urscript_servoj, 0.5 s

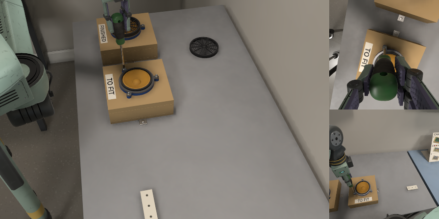R joints -76 116 51 114 48 109 -134, 540 40 260, 0 0 -100, 98 -19 0, 31. Torso joints 618. Base. Camera 123 -688 873, 40 50 -77, 78 -63 0
servoj([-1.3202, 2.0185, 0.8916, 1.9962, 0.8419, 1.9111, -2.3472])
rq_move(189)
set_torso([0.618])
set_base([0.000, 0.000, 0.0000])

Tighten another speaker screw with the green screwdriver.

servoj([-1.2677, 1.9460, 0.8730, 2.0119, 0.8837, 1.9609, -1.8524])
rq_move(216)
set_torso([0.620])
set_base([0.000, 0.000, -0.0001])
